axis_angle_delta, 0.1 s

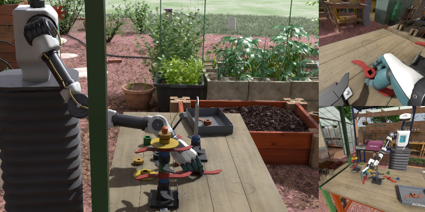R 583 -507 15, 46 19 -87, 38 -92 0, 18, tips 15 25 125, 15 71 125, 6 44 72, -10 40 64, -21 40 58. Base. Camera 194 -2081 788, 15 94 -31, 99 -15 1

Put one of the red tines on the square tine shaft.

position: 0.0 0.0 1.3; gripper: 0.3; thumb: 0.2 2.1 -0.6; index: 0.3 -2.1 -0.6; middle: 0.0 0.0 -0.3; ring: 0.0 0.0 -0.3; little: 0.1 0.0 -0.2
